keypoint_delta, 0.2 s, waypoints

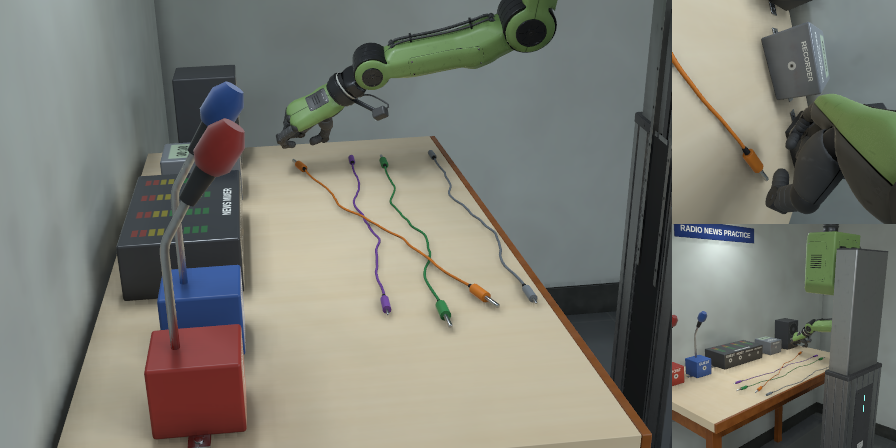R -85 510 1656, -24 79 56, -92 0 -39, 16, tips 17 25 106, 17 69 108, 6 43 75, -10 40 66. Base. Camera 1361, -1 38 93, 100 3 0

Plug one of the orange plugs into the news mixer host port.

R500526499504500501496500498t500500500i500500500m500500500r500500500
